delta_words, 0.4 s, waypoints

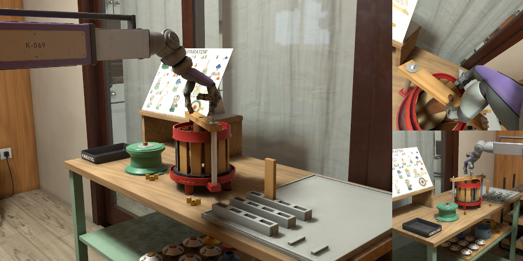R 13 206 1362, 0 100 0, 96 0 29, 51, tips 15 14 122, 24 81 123, 6 81 123, -9 31 78, -19 32 70. Base. Camera 456, 0 20 98, 100 2 0

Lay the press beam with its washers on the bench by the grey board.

R right 1 down 29 near 2 tipaway 0 open 1t500499500i500500500m500500500r500500499l500500501
